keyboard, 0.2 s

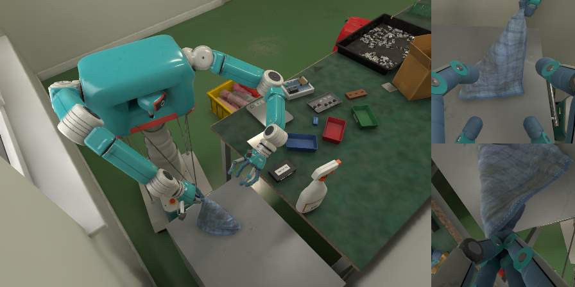R -110 936 473, 50 85 16, -66 25 71, 0, tips 0 -4 124, 6 0 128, 0 4 127, -7 0 128. L 44 923 548, -64 56 -52, -75 -60 28, 71, tips 0 46 124, 37 0 123, 0 -38 123, -38 0 124. Camera 1756, -4 79 62, 100 5 0

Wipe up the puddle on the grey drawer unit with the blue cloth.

R> d15 r34 w3 L> x19 thumb 0 -5 0 index -8 0 0 middle 0 7 0 ring 8 0 0
